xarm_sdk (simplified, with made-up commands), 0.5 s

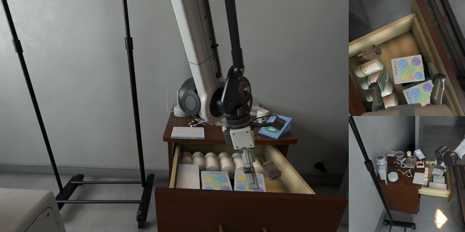R 459 -522 96, -7 -30 -95, -97 24 0, 108. Base. Camera 0 -345 441, 93 10 -35, 9 -100 -3
arm.set_servo_cartesian([459.0, -521.9, 95.6, -179.9, -18.1, -103.7])
arm.set_gripper_position(729)
base.move(0.0, 0.0, 0.0)

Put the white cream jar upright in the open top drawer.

arm.set_servo_cartesian([529.8, -475.5, 214.0, -180.1, -15.9, -88.8])
arm.set_gripper_position(701)
base.move(0.0, 0.1, 0.0)
